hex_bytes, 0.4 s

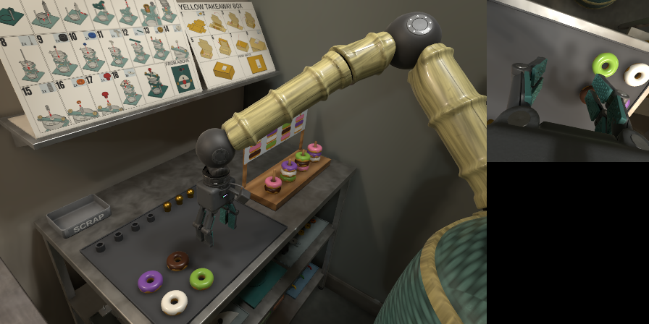R -48 538 601, 0 100 0, -64 0 -77, 74. Base. Camera 647, 2 49 87, 100 -4 0

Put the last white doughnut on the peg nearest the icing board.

8B8CAA8BC80080080057C800800800
